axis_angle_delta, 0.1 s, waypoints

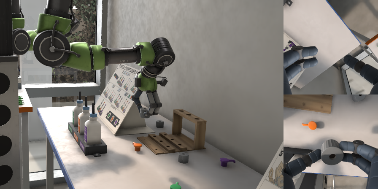R 325 -271 160, -2 -1 -100, -14 -99 1, 27, tips 0 -22 128, 12 22 131, -12 22 131. L 367 385 242, 0 0 -100, -34 94 0, 45, tips 0 32 130, 12 -31 131, -12 -31 131. Base. Camera -479 -1051 464, 69 69 -20, 71 -70 5

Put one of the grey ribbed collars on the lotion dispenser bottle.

right position: -3.0 5.9 2.1; rotation: 0.02 0.08 1.00 13.8; gripper: 1.3; thumb: 0.0 0.9 -0.4; index: 0.0 -0.9 -0.3; middle: 0.0 -0.9 -0.4
left position: 0.0 -0.1 0.0; gripper: 4.5; thumb: 0.0 0.0 0.0; index: 0.0 0.0 -0.1; middle: 0.0 0.0 -0.1
base: 0.0 0.0 0.0
